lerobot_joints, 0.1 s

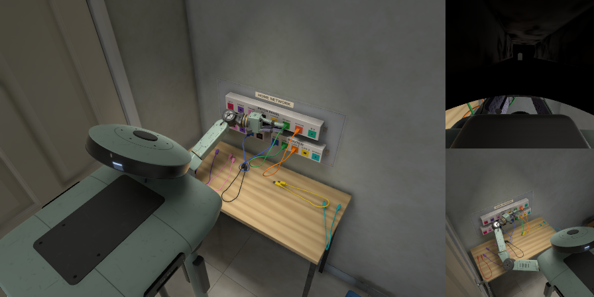R joints -53 70 57 80 -138 -66 -31, 840 -30 306, 24 -97 0, 2 0 100, 12. Torso joints 588. Base. Camera -166 -499 1123, 59 48 -65, 59 -81 -6
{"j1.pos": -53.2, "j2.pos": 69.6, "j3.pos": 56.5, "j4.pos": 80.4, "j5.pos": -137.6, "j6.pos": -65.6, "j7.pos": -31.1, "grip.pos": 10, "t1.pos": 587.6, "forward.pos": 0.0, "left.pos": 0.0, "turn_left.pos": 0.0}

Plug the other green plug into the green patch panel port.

{"j1.pos": -53.6, "j2.pos": 69.8, "j3.pos": 56.8, "j4.pos": 81.0, "j5.pos": -137.9, "j6.pos": -65.3, "j7.pos": -31.2, "grip.pos": 22, "t1.pos": 587.2, "forward.pos": 0.3, "left.pos": 0.0, "turn_left.pos": 0.0}
